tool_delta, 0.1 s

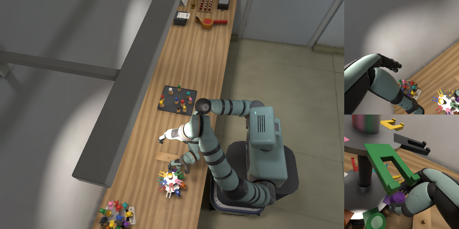R -66 1394 389, -10 93 -37, -92 6 38, 23, tips 13 21 105, 18 56 106, 3 57 106. L -41 858 364, 0 100 0, 99 0 -11, 81, tips 13 10 103, 18 -89 104, 3 -90 105. Base. Camera 1498, -5 87 49, 100 6 0

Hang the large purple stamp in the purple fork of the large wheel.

R501500500500500500503t500499500i500502500m500502500 L500500500500500500500
